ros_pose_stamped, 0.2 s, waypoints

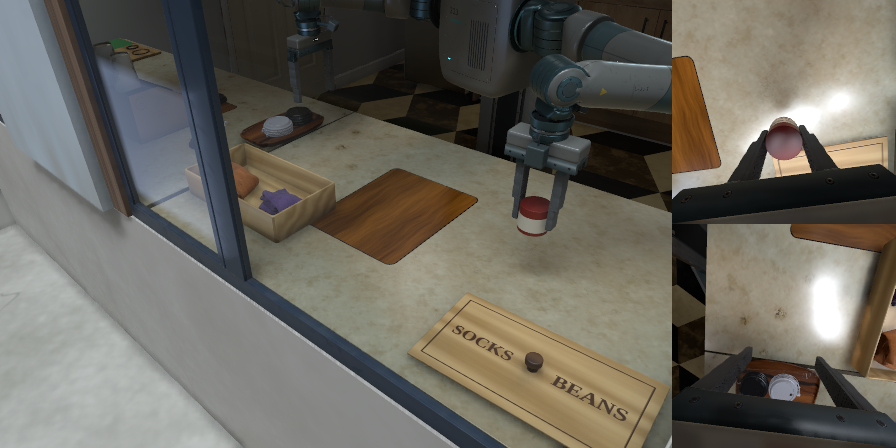R 485 -241 165, 0 0 -100, 97 25 0, 115. L 472 559 150, 0 0 -100, -25 97 0, 54. Base. Camera 1202 1098 726, -41 -72 -56, -85 53 -6
right_pose: {position: {x: 0.4850, y: -0.2408, z: 0.1647}, orientation: {x: 0.614, y: 0.789, z: 0.000, w: 0.001}}
right_gripper: {position: 0.1148}
left_pose: {position: {x: 0.4718, y: 0.5585, z: 0.1501}, orientation: {x: 0.124, y: -0.992, z: 0.000, w: 0.000}}
left_gripper: {position: 0.0545}
base: {forward: 0.0000, left: 0.0000, turn_left: 0.000}

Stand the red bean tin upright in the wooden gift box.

right_pose: {position: {x: 0.4852, y: -0.2413, z: 0.1647}, orientation: {x: 0.614, y: 0.789, z: -0.001, w: 0.000}}
left_pose: {position: {x: 0.4766, y: 0.5477, z: 0.1502}, orientation: {x: 0.124, y: -0.992, z: -0.001, w: 0.001}}
left_gripper: {position: 0.0445}
base: {forward: 0.0000, left: 0.0000, turn_left: -0.001}
